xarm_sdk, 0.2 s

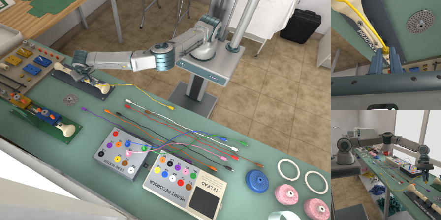R 566 -472 151, -11 -42 -90, 97 -25 0, 12. Base. Camera 951 207 958, -46 -21 -86, -49 87 5
arm.set_servo_cartesian([566.4, -472.2, 151.1, 179.9, 25.7, 75.2])
arm.set_gripper_position(92)
base.move(0.0, 0.0, 0.0)

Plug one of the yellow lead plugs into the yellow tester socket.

arm.set_servo_cartesian([600.8, -420.4, 160.6, 180.0, 15.9, 70.4])
arm.set_gripper_position(0)
